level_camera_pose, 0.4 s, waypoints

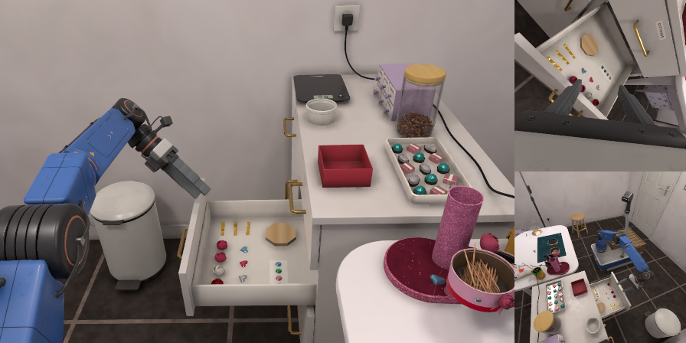R -178 684 940, 68 70 -22, 42 -61 -67, 82. Camera 1362, -2 55 83, 100 3 0
R455671485568570478542439433082

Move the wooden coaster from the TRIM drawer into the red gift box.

R477675491552583482529463412091
